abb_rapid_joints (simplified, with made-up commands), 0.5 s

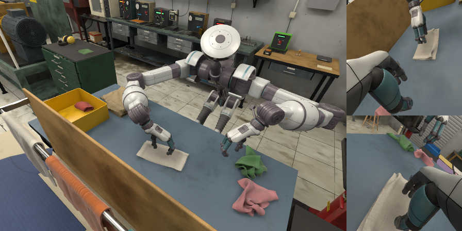R joints 120 29 -78 83 114 -75 -56, 774 30 61, 0 2 -100, -28 96 2, 64, tips 21 16 153, 30 100 154, 6 100 154. L joints 126 83 -74 120 95 -66 4, 638 358 164, 0 0 -100, -82 57 0, 46, tips 21 -25 153, 30 -91 155, 6 -91 154. Torso joints 266. Base. Camera 1312 461 825, -65 -45 -61, -60 80 5
T_ROB_R: MoveAbsJ [119.7,28.5,-78.0,82.9,113.6,-74.5,-55.5], v10, fine, tool0;
T_ROB_R: g_MoveTo 63.7;
T_ROB_R: Set_thumb [21.0,15.9,153.2];
T_ROB_R: Set_index [29.8,99.9,154.4];
T_ROB_R: Set_middle [5.7,100.2,154.5];
T_ROB_L: MoveAbsJ [126.2,82.5,-74.2,120.3,95.3,-66.3,4.1], v10, fine, tool0;
T_ROB_L: g_MoveTo 46.5;
T_ROB_L: Set_thumb [21.2,-24.6,153.1];
T_ROB_L: Set_index [29.9,-91.4,154.8];
T_ROB_L: Set_middle [5.6,-91.5,154.4];
Set_torso [265.9];
Set_base [0.0,0.0,0.0];

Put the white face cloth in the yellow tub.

T_ROB_R: MoveAbsJ [117.6,28.6,-78.2,82.9,112.2,-73.4,-56.5], v60, fine, tool0;
T_ROB_R: g_MoveTo 63.8;
T_ROB_R: Set_thumb [21.1,16.3,153.2];
T_ROB_R: Set_index [29.7,99.3,154.4];
T_ROB_R: Set_middle [5.7,99.6,154.5];
T_ROB_L: g_MoveTo 47.0;
T_ROB_L: Set_thumb [21.3,-24.7,153.1];
T_ROB_L: Set_index [29.9,-91.1,154.8];
T_ROB_L: Set_middle [5.6,-91.7,154.4];
Set_base [0.0,-0.1,0.0];
